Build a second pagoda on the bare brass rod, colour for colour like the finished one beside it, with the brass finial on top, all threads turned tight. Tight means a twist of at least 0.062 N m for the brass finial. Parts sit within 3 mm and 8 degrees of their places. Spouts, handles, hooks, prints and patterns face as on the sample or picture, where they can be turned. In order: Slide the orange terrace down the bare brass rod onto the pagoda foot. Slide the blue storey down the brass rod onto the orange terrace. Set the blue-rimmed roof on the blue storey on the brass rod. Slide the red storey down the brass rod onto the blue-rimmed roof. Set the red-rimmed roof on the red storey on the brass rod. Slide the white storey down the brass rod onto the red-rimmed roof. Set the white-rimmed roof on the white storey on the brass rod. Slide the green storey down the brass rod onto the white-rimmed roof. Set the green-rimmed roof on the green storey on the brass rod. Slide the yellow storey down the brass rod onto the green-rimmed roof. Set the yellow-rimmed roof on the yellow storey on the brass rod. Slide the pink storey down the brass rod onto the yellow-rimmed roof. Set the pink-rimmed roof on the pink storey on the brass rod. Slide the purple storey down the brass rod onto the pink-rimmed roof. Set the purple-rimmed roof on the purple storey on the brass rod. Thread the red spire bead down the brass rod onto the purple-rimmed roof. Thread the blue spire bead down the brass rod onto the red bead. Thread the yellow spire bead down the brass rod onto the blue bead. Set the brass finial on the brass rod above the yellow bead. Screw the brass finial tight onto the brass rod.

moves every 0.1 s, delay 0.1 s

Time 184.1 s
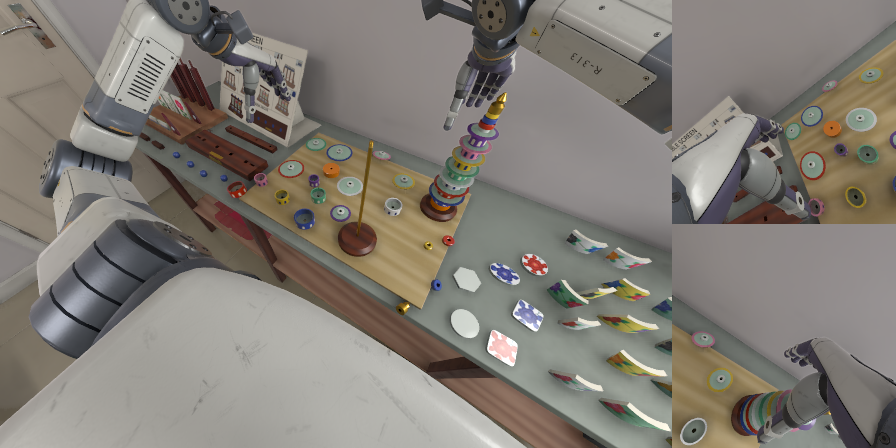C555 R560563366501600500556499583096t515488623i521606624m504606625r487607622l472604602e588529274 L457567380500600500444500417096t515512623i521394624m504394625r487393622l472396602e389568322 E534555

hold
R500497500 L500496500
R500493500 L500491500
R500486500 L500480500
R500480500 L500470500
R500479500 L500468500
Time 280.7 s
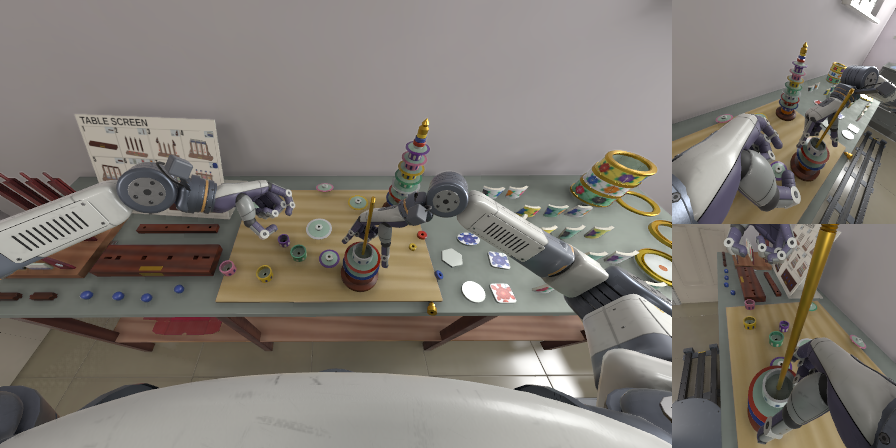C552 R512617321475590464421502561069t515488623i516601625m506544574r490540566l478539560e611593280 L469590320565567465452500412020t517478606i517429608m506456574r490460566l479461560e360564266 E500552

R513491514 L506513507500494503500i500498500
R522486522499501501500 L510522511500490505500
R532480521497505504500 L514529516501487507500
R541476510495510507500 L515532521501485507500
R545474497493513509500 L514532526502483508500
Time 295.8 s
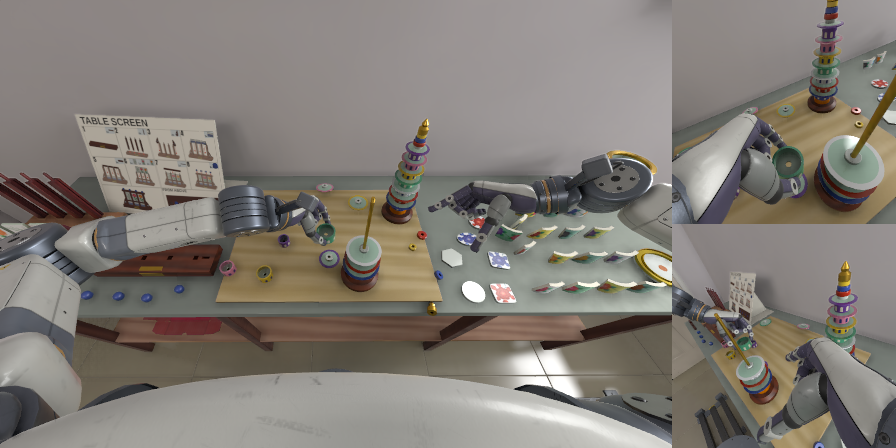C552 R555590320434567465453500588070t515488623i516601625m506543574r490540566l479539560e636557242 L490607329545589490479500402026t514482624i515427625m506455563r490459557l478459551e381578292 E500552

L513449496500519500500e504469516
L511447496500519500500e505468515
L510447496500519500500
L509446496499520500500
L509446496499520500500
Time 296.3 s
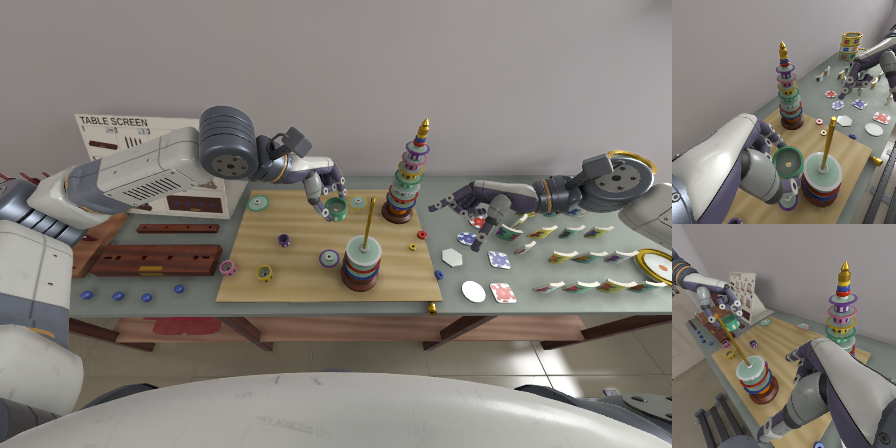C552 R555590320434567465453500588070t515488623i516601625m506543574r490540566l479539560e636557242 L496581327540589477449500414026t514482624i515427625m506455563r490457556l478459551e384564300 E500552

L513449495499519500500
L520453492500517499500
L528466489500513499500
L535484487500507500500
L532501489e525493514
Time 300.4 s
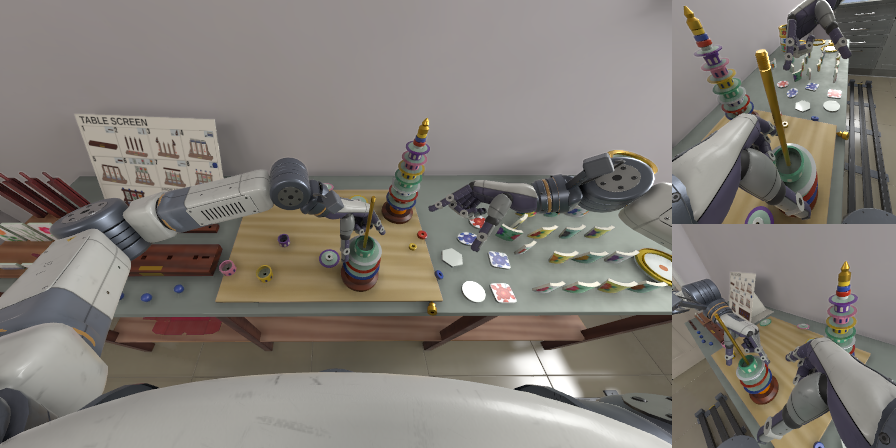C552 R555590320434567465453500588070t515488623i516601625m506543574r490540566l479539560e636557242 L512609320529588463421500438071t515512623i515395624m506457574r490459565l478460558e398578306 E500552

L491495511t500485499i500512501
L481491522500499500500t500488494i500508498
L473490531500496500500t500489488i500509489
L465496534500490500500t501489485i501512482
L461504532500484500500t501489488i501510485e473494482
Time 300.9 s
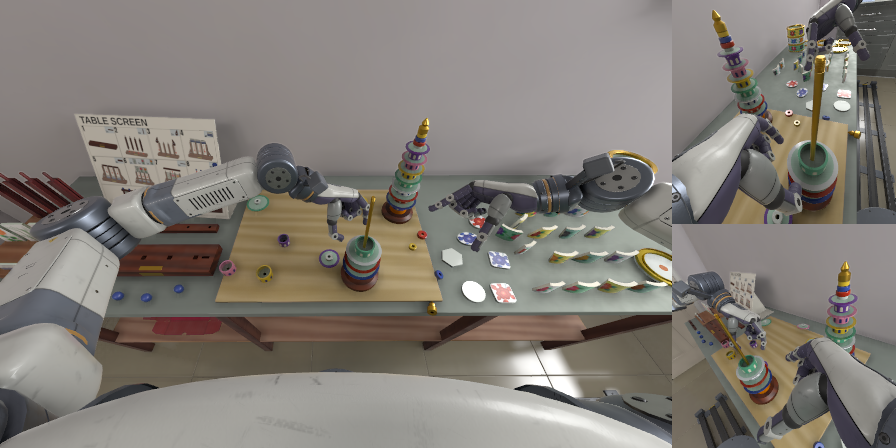C552 R555590320434567465453500588070t515488623i516601625m506543574r490540566l479539560e636557242 L504605330530588464423500436037t516489616i515416619m506457574r490460566l479461560e394576305 E500552

L460511529500481500500t500495494
L461512527500480500500t500496498i501503499
L462514526500479500500i500501499
L462513527501479501500t500496499i500503499m500500499r500500499l500500499
L463513527500479501500t500500499m500499500r499500500l500499500
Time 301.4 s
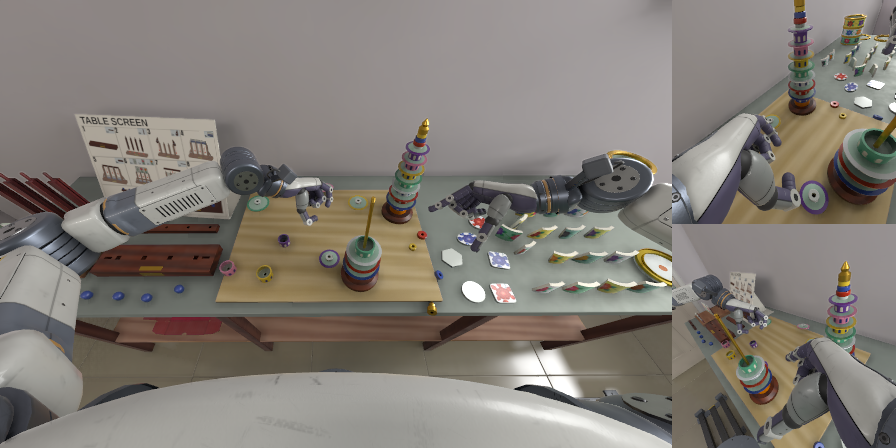C552 R555590320434567465453500588070t515488623i516601625m506543574r490540566l479539560e636557242 L487610343540588474445500416025t516480607i516425608m506457574r490460566l479461560e382575295 E500552

L462513526500479500500t500498499i500504499m500500498r500500498l500500499
L463513526500479500500t500502500i500500501m500500501r500500501l500500501
L463513526501479500500t500499500i500502500m500501500r501500500l501500500
L463513526500479500500t500501501i500499501m500500501r500500501l500500501e491500489
L463513526500480500500
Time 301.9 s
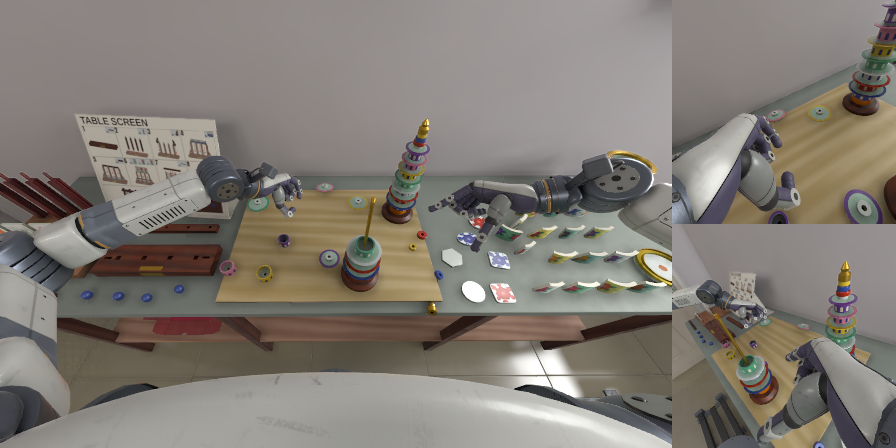C552 R555590320434567465453500588070t515488623i516601625m506543574r490540566l479539560e636557242 L469616357546588490478500402022t516479606i517427607m506457574r490460566l479461559e375576287 E500552

L463513526500480501500
L463514526500479501500
L464513526500479500500
L464513525500479500500
L464513526500479500500
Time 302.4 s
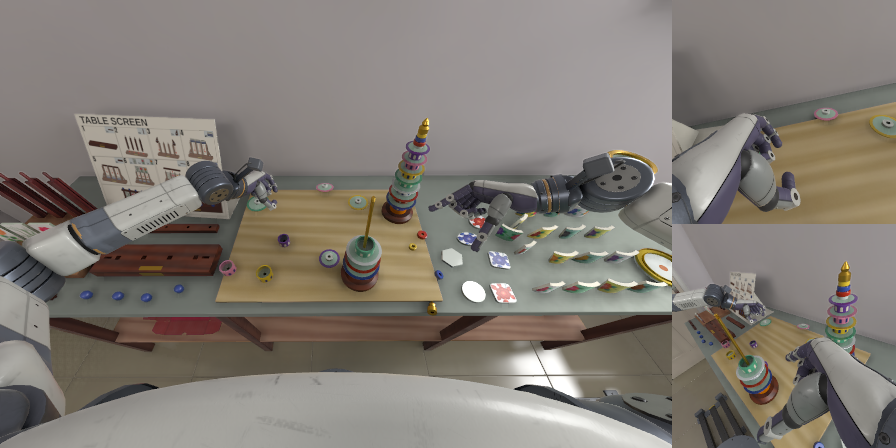C552 R555590320434567465453500588070t515488623i516601625m506543574r490540566l479539560e636557242 L451623370547588506513500401023t516479607i517427608m506457574r490460566l478461560e373578283 E500552

L464513526501479501500
L464513526501480501500
L465515525500480501500e507506505
L471521521500483500500e508507506
L479528516500487500500
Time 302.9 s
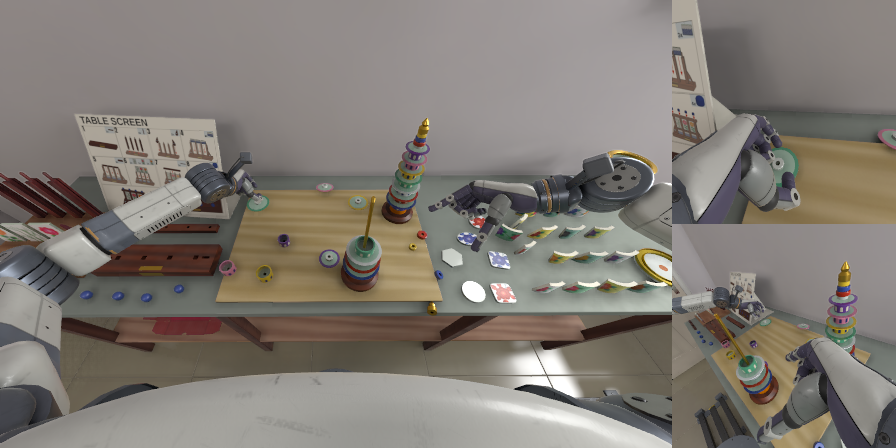C552 R555590320434567465453500588070t515488623i516601625m506543574r490540566l479539560e636557242 L431630385541588523549500413023t516479607i517427608m506457574r490460566l478461560e375582284 E500552

L488528509500493500500
L495520504
L499510501
L500504499
hold
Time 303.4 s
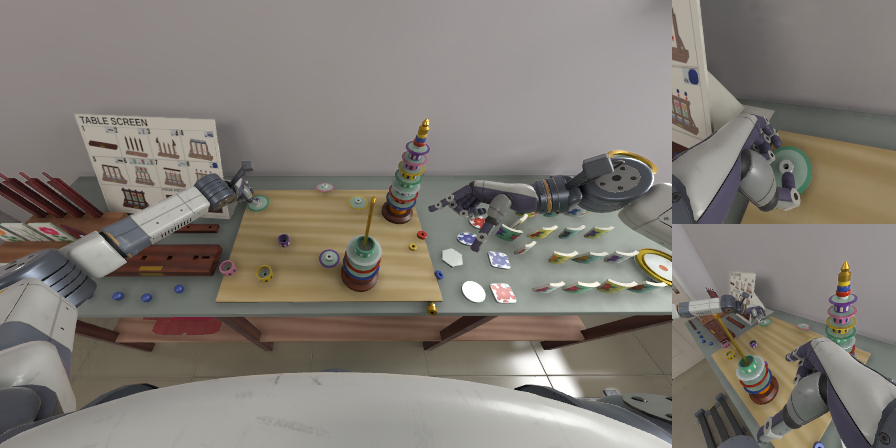C552 R555590320434567465453500588070t515488623i516601625m506543574r490540566l479539560e636557242 L426640389539588526556500417023t516479607i517427608m506457574r490460566l478461560e378586285 E500552

hold
hold
L500505500t500498499i500502499
L500510501t501495499i501504499m500500498r500500498l501500498
L500515501t500498500i500501500m499500500r499500500l501500500
L500515501t500497499i500503499m500500499r500500499l500500499
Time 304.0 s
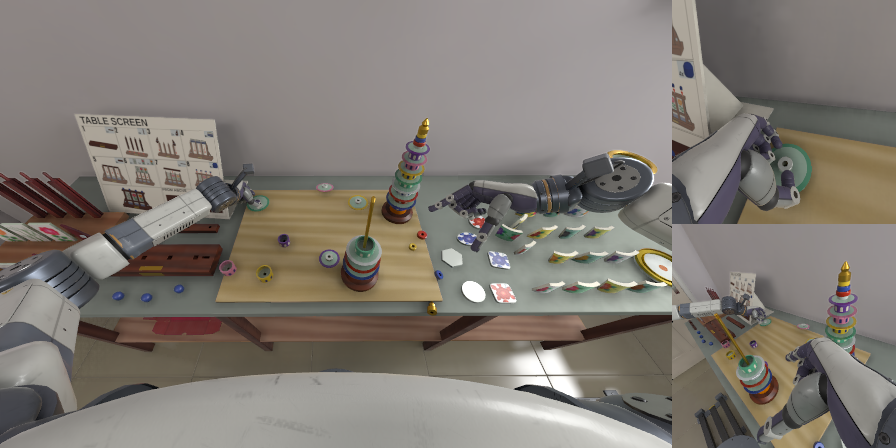C552 R555590320434567465453500588070t515488623i516601625m506543574r490540566l479539560e636557243 L427643389539588526556500417018t517476606i517429607m506457573r490460565l479461559e379587285 E500552

L499512500500499500500t500498501i500504501m500500501r500500501l500500501
L499508499t501497501
Lt501497501i501504501
L500501500i501505500
Lt500497500i500505500
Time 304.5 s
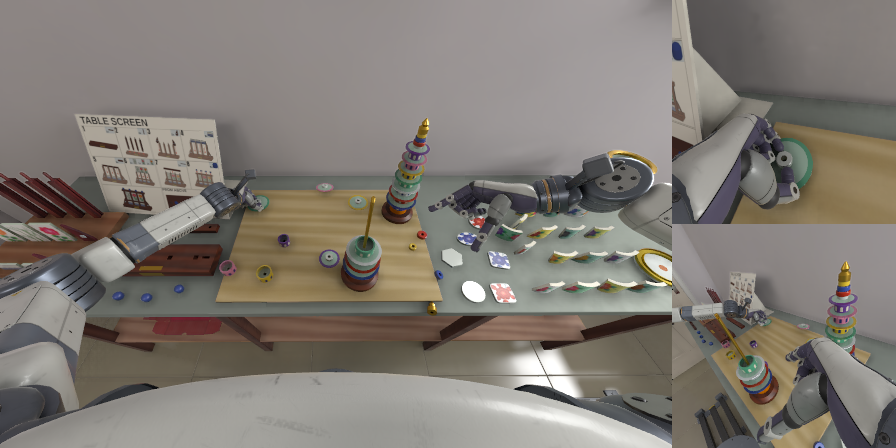C552 R555590320434567465453500588070t515488623i516601625m506543574r490540566l479539560e636557243 L426647389539588527557500418013t517473607i517433608m506457574r490460566l479461560e380589285 E500552

Lt500497500i500505500
Lt500498500i500499500
Lt500499499i501503499r500500499l500500499
Lt500496497i501506497m500500497r500500497l500500497
Lt500497498l501500497
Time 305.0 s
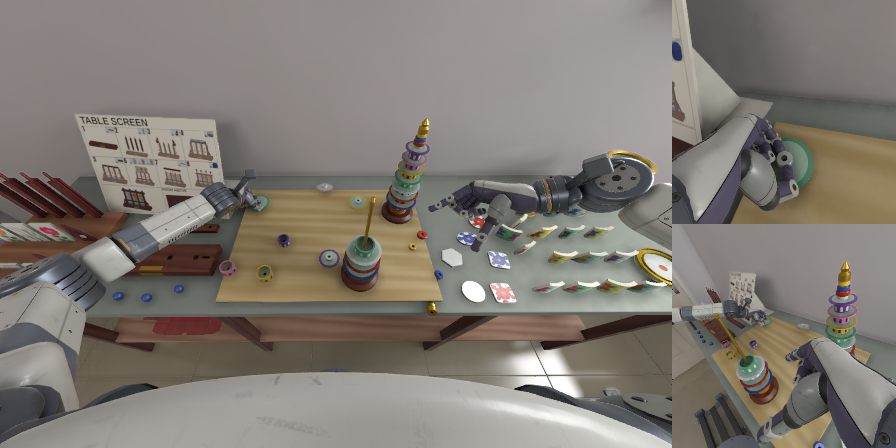C552 R555590320434567465453500588070t515488623i516601625m506543574r490540566l479539560e636557243 L426647389539588527557500418009t518471606i518437608m506457574r490460565l478461559e380589285 E500552

Lt499499499i500503499m500500497r500500497
L501497500t500498499i501504498m500500497r500500497l501499497
L501491500t500499499m500500497
L504480501500502500500i500503499m500500497r500500497l500500498
L510469501500504500500m500500497r500499498l500499498e495486504
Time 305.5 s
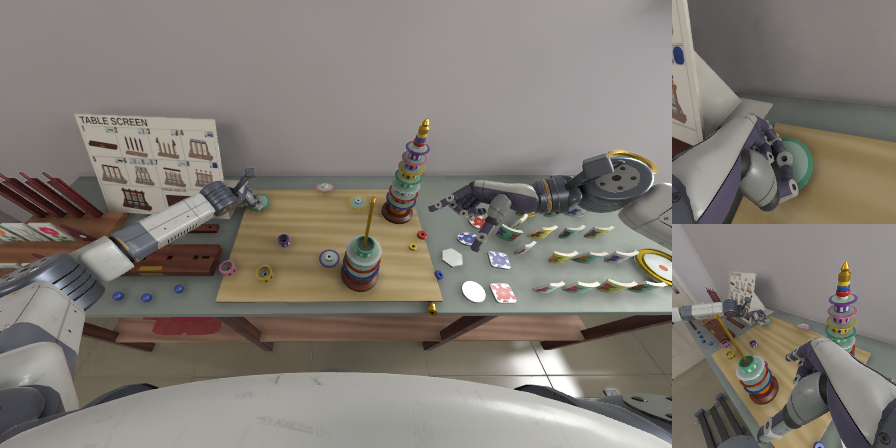C552 R555590320434567465453500588070t515488623i516601625m506543574r490540566l479539560e636557242 L427645388539588526557500418009t518471606i518438608m506457568r490460561l479460555e380589285 E500552

L521461501500508500500i500503498r500499498e497483508
L532458503500512500500t500498499i501504498m500499498r500499498l500499498e502483513
L540458504500515500500t500497499i501505498m500499498e506485516
L544457504500516500500t500496498i501506497m500499498r500499498e509484519
L544458502500515500500i501507497m500499498l500499499
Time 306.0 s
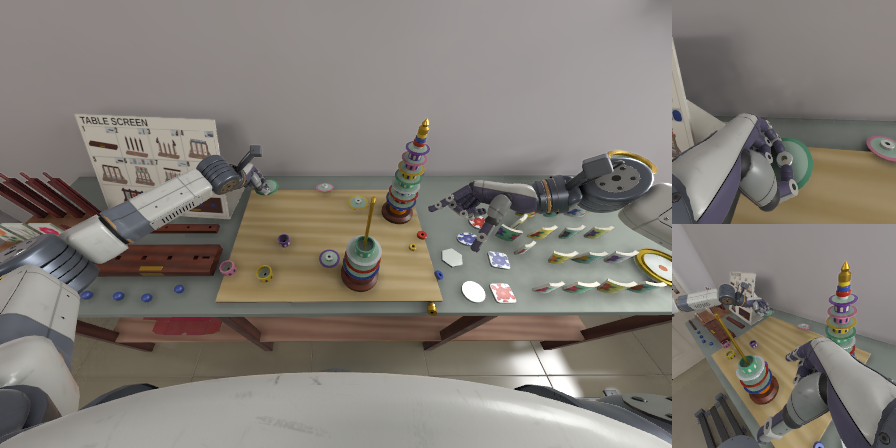C552 R555590320434567465453500588070t515488623i516601625m506543574r490540566l479539560e636557243 L438628389542588521544500410009t518470606i518437608m506456565r490459558l478459552e380582289 E500552

L544457501500516500500t500495497i501507496
L543458498500516500500r499499499
L542458494500517500500
L541460486500517500500
L539461479500517500500
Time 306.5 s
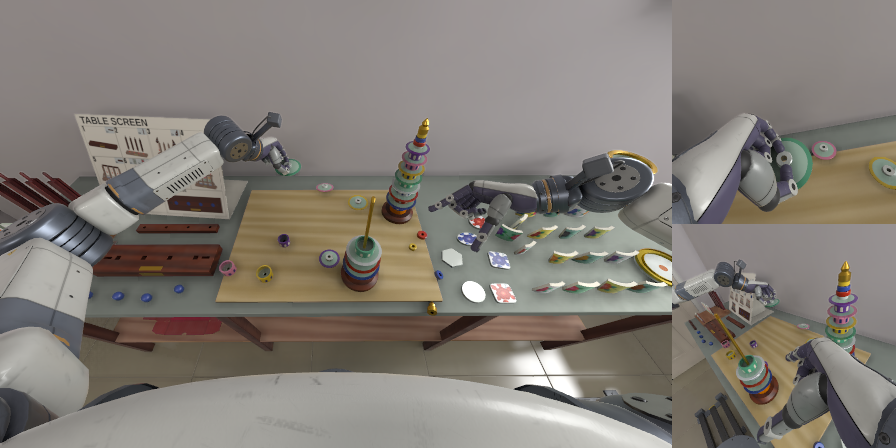C552 R555590320434567465453500588070t515488623i516601625m506543574r490540566l479539560e636557242 L462605387546589507515500401009t517470606i518437608m506455563r490458556l478458551e386574298 E500552

L538463472500516499500e504485508
L535465466500516499500
L532468463500516500500
L531469461500516500500
L531470460500516500500
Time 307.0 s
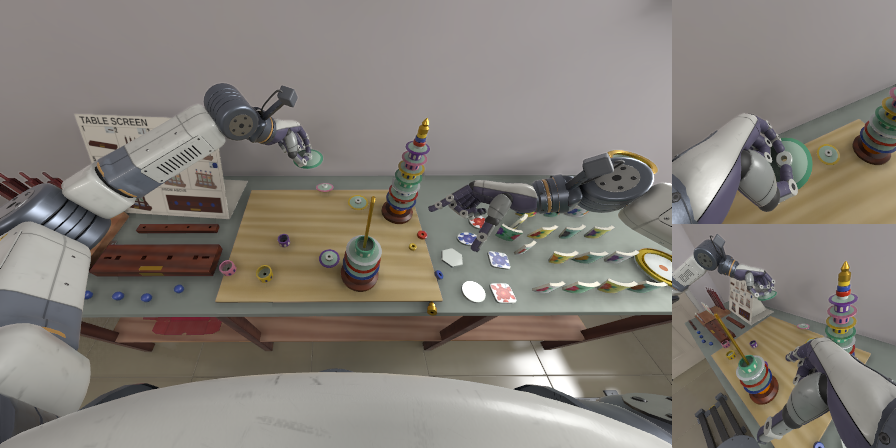C552 R555590320434567465453500588070t515488623i516601625m506543574r490540566l479539560e636557242 L478589374547588496490500400009t517470606i518437608m506455563r490458556l478458551e388568302 E500552

L531470459499516500500
L531470459499516500500
L532470459499515500500e510484510
L532470458500515499500
L532470458500515500500
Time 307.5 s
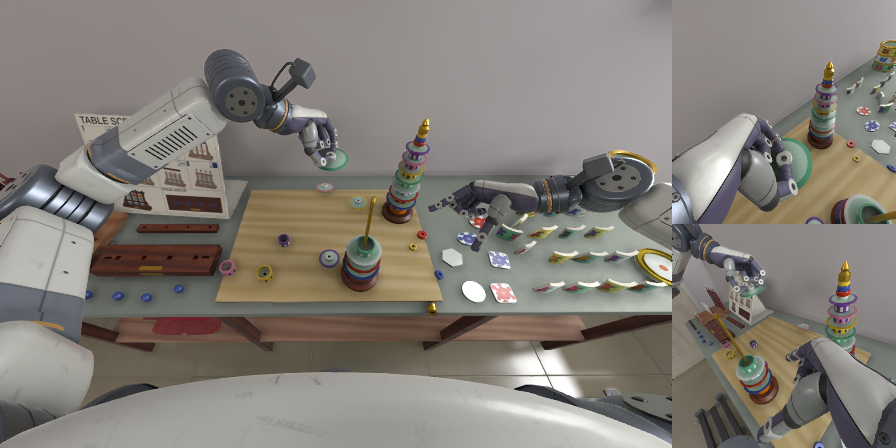C552 R555590320434567465453500588070t515488623i516601625m506543574r490540566l479539560e636557242 L495573351543589482462500407009t517470606i518437608m506455563r490458556l478458551e392562306 E500552

L531475456500514500500
L530481453500510500500
L528490451499506500500
L525497453
L519505463
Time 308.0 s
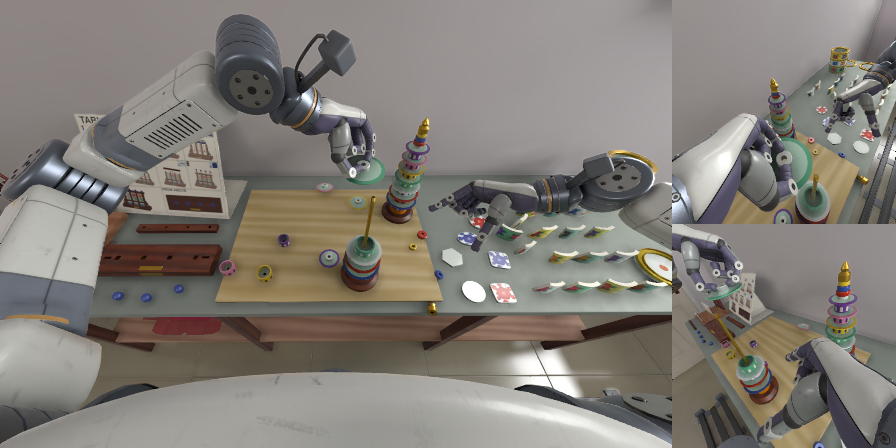C552 R555590320434567465453500588070t515488623i516601625m506543574r490540566l479539560e636557242 L509564328539589475447500415009t517470606i518437608m506455563r490458556l478458551e400556312 E500552

L511511478
L504511491
Lt501498498i501506497
L499502500t501500499i501504498
Lm500501501r500500501
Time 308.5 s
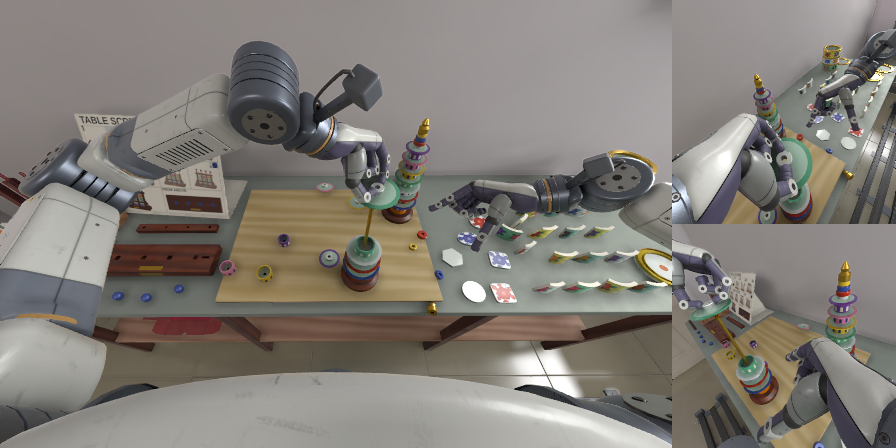C552 R555590320434567465453500588070t515488623i516601625m506543574r490540566l479539560e636557242 L513567319539588475447500415009t517470606i518437608m506455563r490458556l478458551e403556313 E500552

Ll501501501
L500500501500500499500
L499502501499500498500
L497506501497500498500
L497510500
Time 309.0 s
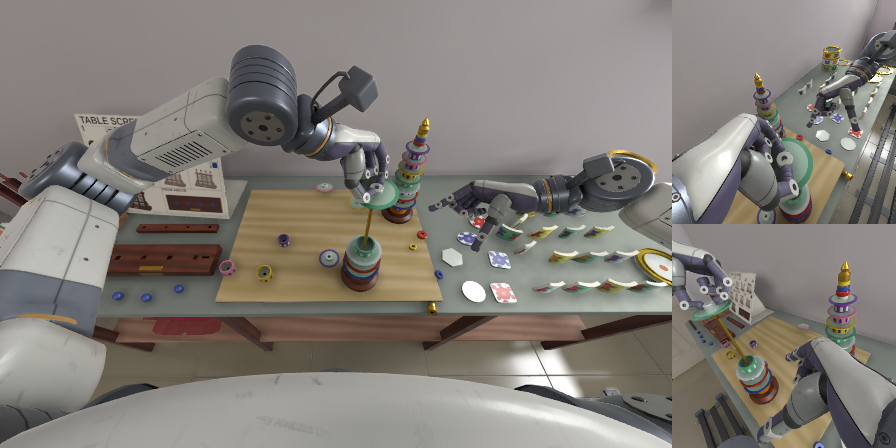C552 R555590320434567465453500588070t515488623i516601625m506543574r490540566l479539560e636557242 L513568320540588474447500415009t518471606i518438607m506456564r490458557l479459552e402557313 E500552

L498514500
L500516500
L500519500e497508497
L500527500e494514495
L500536500e493521493
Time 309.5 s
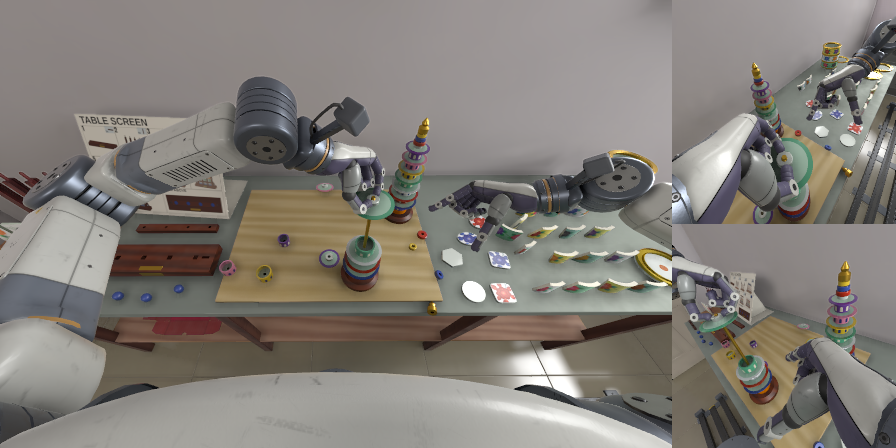C552 R555590320434567465453500588070t515488623i516601625m506543574r490540566l479539560e636557242 L512575320541587472446498416009t518471606i518438607m506456564r490458557l479459552e401562312 E500552

L500544500e495526492
L500548500e494528490
L500548500e494528489
L500546500e495526489
L500537500m500500501r500500501e496520491
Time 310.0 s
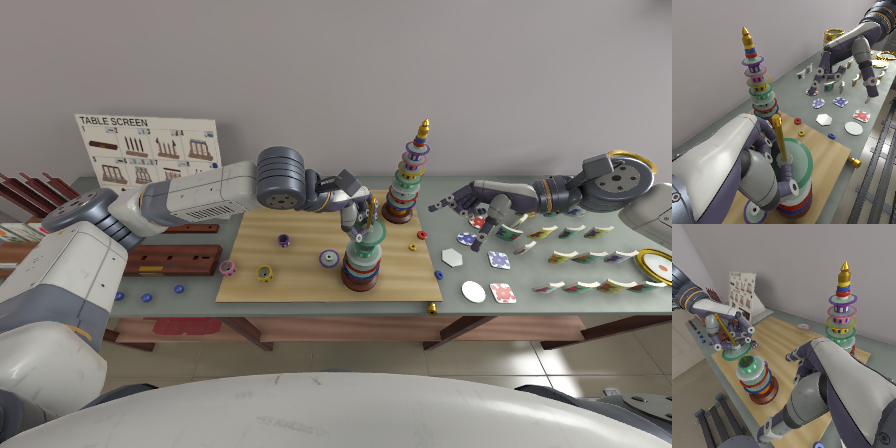C552 R555590320434567465453500588070t515488623i516601625m506543574r490540566l479539560e636557242 L512598320541587472446498416009t518471606i518438607m506456564r490458557l479459552e398574307 E500552

L500526500i500502499
L500514500i500501500r500500499
L500508500t500501500i500499500m500500499r500500499
Lt500504500i500497500
Lt500506502i500495500
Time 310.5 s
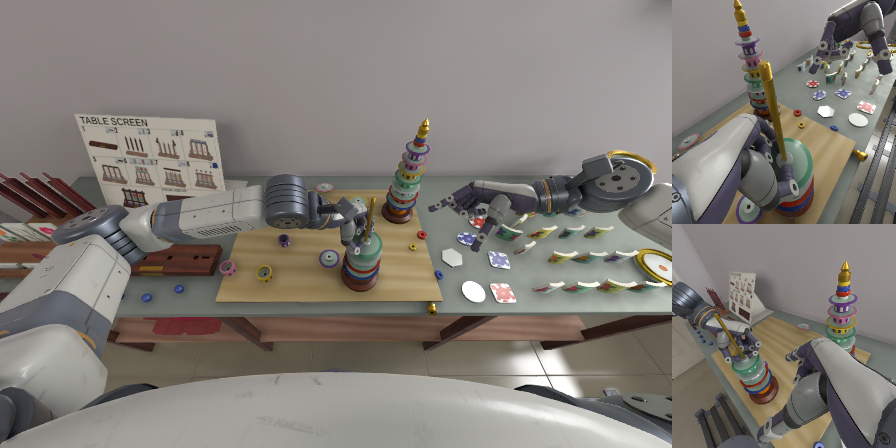C552 R555590320434567465453500588070t515488623i516601625m506543574r490540566l479539560e636557242 L512607320541587472446499416010t518471606i518437608m506456564r490458557l479459552e397581304 E500552

Lt499507500i499491500m500501504r500500503l500501503
L499499500t499504500i499491500m500501507r500501504
L498494501i499493500m500501507r500501503
L496489503t499500500i499497500m500500505r500500502l500500502
L495485503i500501500m500500503r500500502
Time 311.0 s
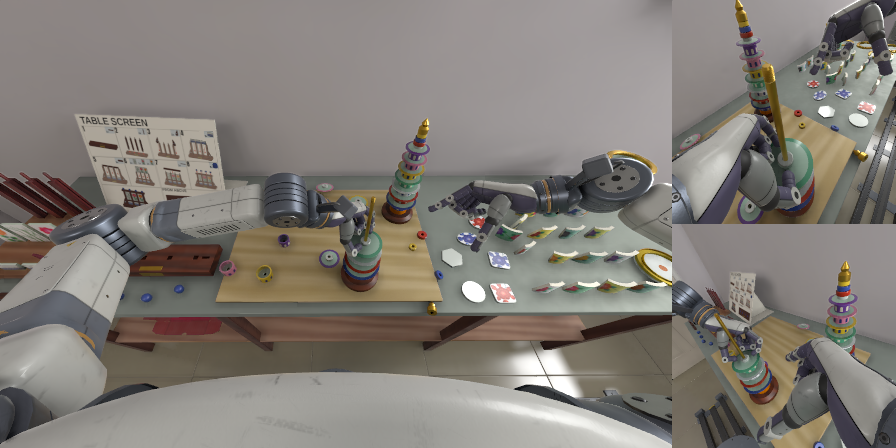C552 R555590320434567465453500588070t515488623i516601625m506543574r490540566l479539560e636557242 L512607320541587472447498416022t517478606i517426607m506457570r490459561l478460555e397580304 E500552

L495486503i500503500m500499502l500500502
L497490502r500500502
Lm500500501r500500502l500500502
Lr500500502
Ll501500501
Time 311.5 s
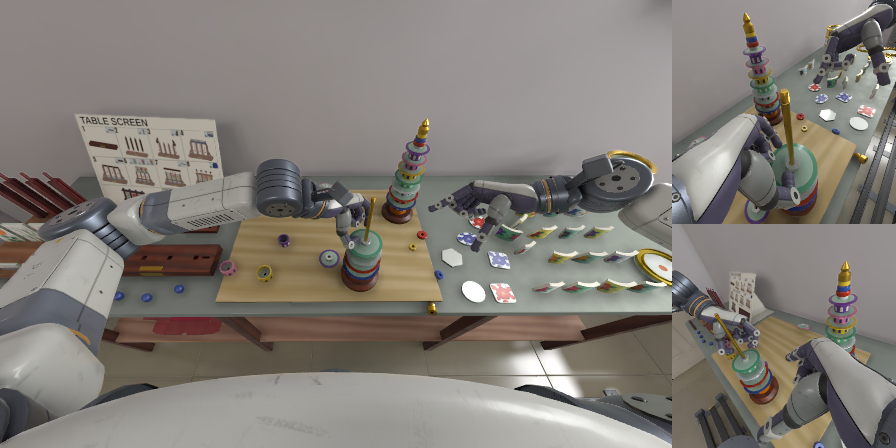C552 R555590320434567465453500588070t515488623i516601625m506543574r490540566l479539560e636557242 L510601321541587472447498415021t516478606i517428607m506457574r490459564l478460558e396577305 E500552

Lr500501501
Lt501500501i500499502
Lt501505509i498492511
Lt501516516i498480516
Lt501527515i499474513l500501501
Lt501528507i501480505r500500501
Lt499516501i501488500
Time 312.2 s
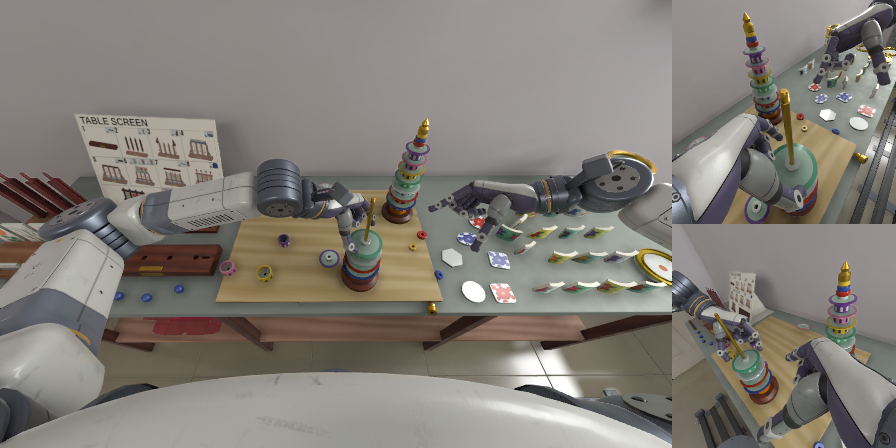C552 R555590320434567465453500588070t515488623i516601625m506543574r490540566l479539560e636557242 L510602321541587472447498416056t518500624i514402625m506457574r490460565l479461559e396577305 E500552

Lt497507499
Lt497502499
hold
Li500498499
L499500500t500490501i500505501
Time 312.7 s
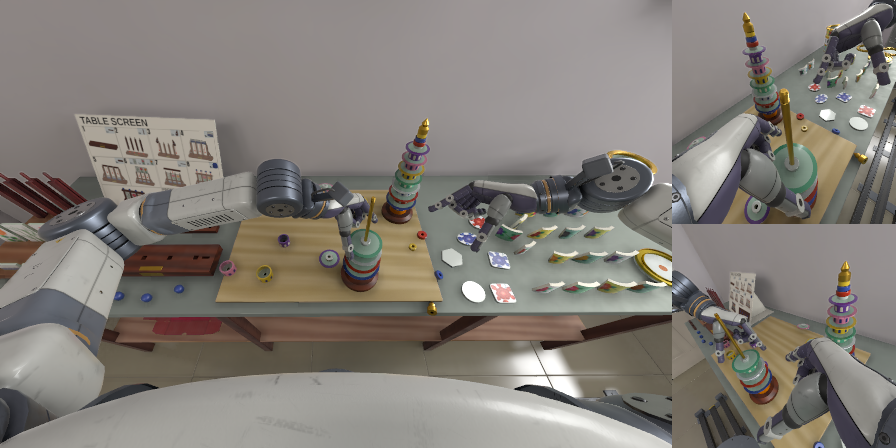C552 R555590320434567465453500588070t515488623i516601625m506543574r490540566l479539560e636557242 L510602321541587472447498416070t515512623i515397624m506457574r490460566l478461560e396577305 E500552

L495498503t500483502i500512501
L488495507t500484501i500510500
L476492513500499500500t500487500i500506499
L464492515500498500500t500496500i500508499
L454501510500495500500t500496500i500504500
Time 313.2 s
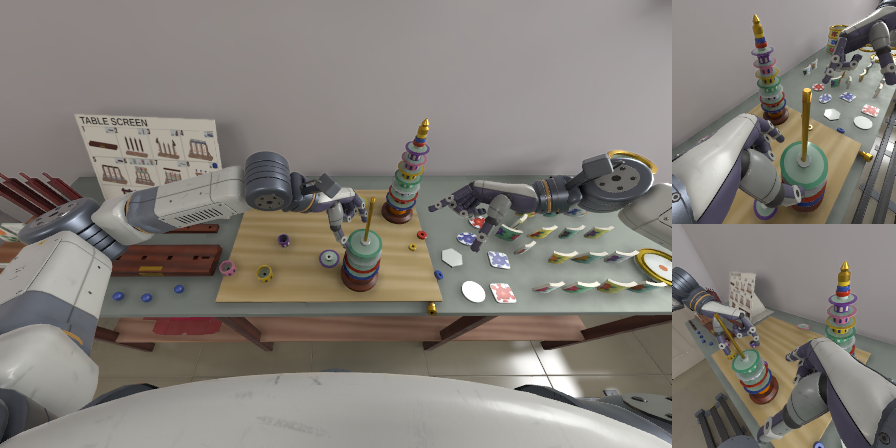C552 R555590320434567465453500588070t515488623i516601625m506543574r490540566l479539560e636557242 L504600324541587473447498415043t515492624i515410626m506457574r490460566l478461560e392575303 E500552

L448514502500493500500i500504500e457496461
L447524494500491500500t500497500i500502500e456498454
L448527492501490501500t500493500i500507500m500500498r500500498l501500498e460498451
L450528491501490501500t500499500i500502500m500499500r500500499l501500500e464497449
L450528491501490501500t500502500i500499500m500500501r500500501e467491448
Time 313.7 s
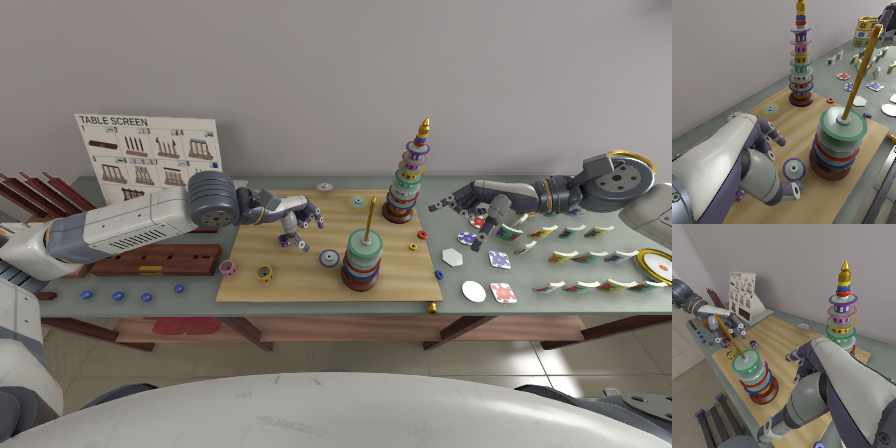C552 R555590320434567465453500589070t515488623i516601625m506543574r490540566l479539560e636557242 L479608324544587479459499409034t515487625i515419626m506457573r490460565l479461559e372573284 E500552

L449529490500490501500t500503500m500500501r500500501l500500501
L449529490500489501500
L449529491501490501500
L453530492501490501500
L463532494500492501500
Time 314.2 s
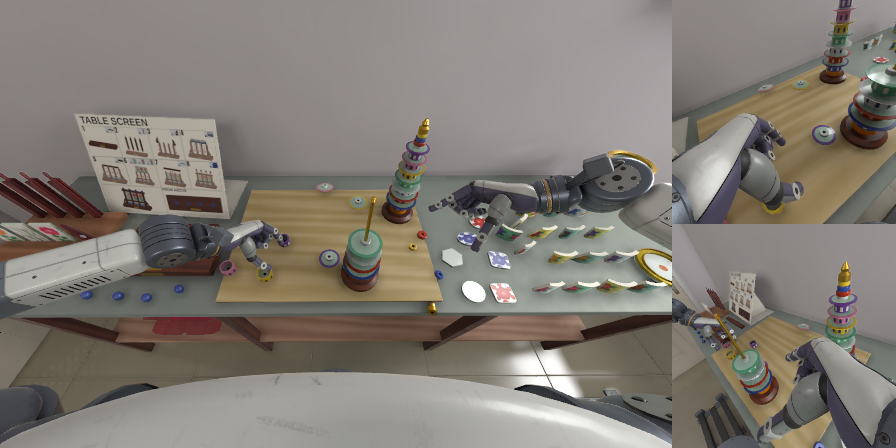C552 R555590320434567465453500589070t515488623i516601625m506543574r490540566l479539560e636557242 L454622320546588489476500403038t515489625i515417626m506456574r490460566l479461560e358567259 E500552

L476533495500495500500
L488528498
L494521500
L499511500
hold
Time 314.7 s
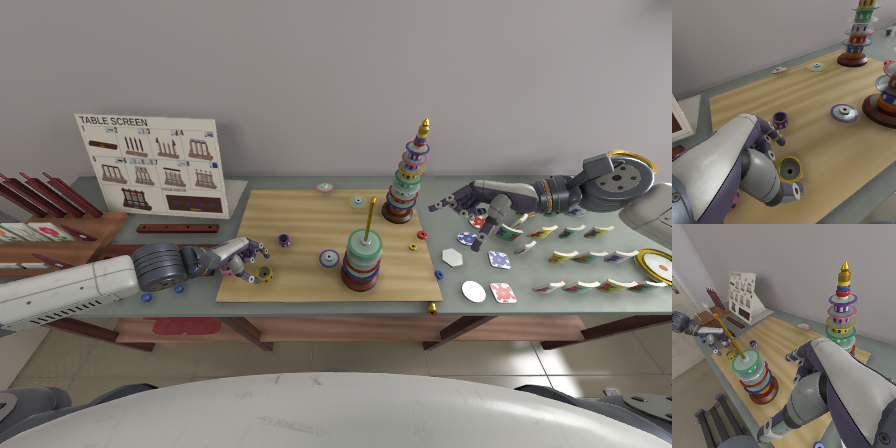C552 R555590320434567465453500588070t515488623i516601625m506543574r490540566l479539560e636557242 L445634319547588491482500402038t515489625i515417626m506456574r490460566l479461560e356565251 E500552

hold
hold
L501505501t500497500i500502500
L500510501t500492499i500507499m500500498r500500498l500500499
L500514500t500497500i500502500m500500499r500500499l500499500
L499514500t500493499i500507499m500500498r500500498l500500499
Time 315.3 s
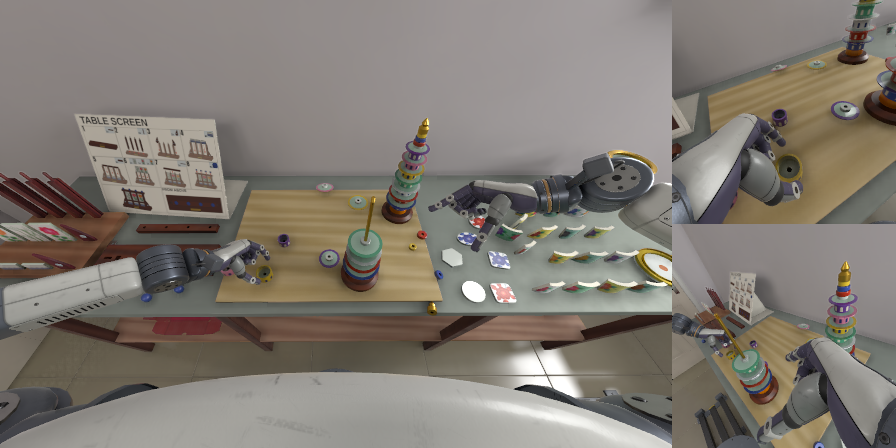C552 R555590320434567465453500588070t515488623i516601625m506543574r490540566l479539560e636557242 L445637319546588491482500402033t515486624i515420625m506456574r490460566l479461559e357566252 E500552

L500512500t500497500i500505500m500500501r500500501l500500501
L500508500t500497500
Lt500497501i500504501
L500501500
Lt499500500i499500500
